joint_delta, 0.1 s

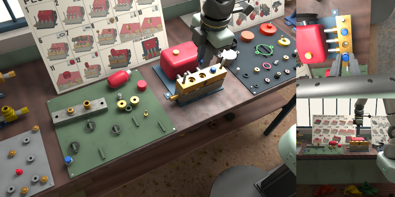R joints 30 16 -37 122 13 46 -75, 225 -356 147, 0 0 -100, 0 100 0, 16. Torso joints 532. Camera 587 5 621, -28 -53 -80, -89 45 1

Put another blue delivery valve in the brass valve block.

R523521510524522461467497
